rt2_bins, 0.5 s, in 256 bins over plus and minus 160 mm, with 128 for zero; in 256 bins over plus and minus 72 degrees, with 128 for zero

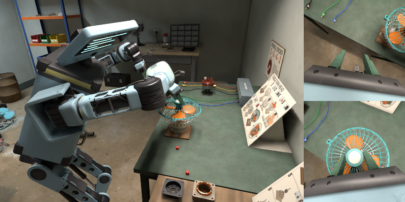R 571 13 999, 48 15 -86, 30 -95 0, 54. L 432 286 1042, 42 -6 -91, -15 -99 0, 55. Base. Camera 328 -951 1467, 9 90 -43, 99 -12 -4

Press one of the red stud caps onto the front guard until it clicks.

0 127 125 141 128 128 128 97 128 128 128 128 128 128 128 128 128 128
